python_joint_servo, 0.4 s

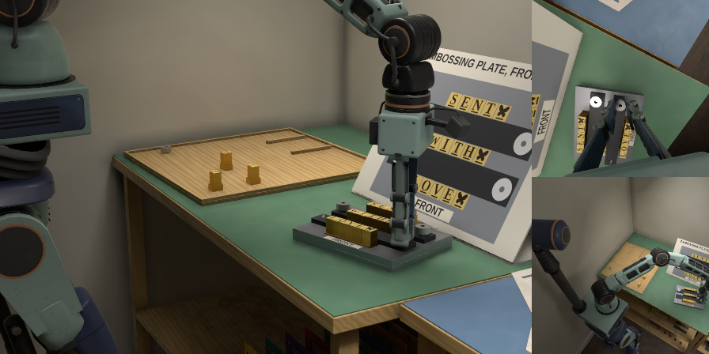R joints 29 70 -39 65 43 60 160, 453 -470 51, 0 1 -100, -77 -64 0, 20. Torso joints 413. Base. Camera -292 -1476 498, 44 85 -28, 89 -46 -2
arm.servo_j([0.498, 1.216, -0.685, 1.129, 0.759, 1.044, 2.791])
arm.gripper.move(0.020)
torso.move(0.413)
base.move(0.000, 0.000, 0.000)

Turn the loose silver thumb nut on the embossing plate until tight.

arm.servo_j([0.504, 1.213, -0.673, 1.124, 0.744, 1.043, 2.732])
arm.gripper.move(0.000)
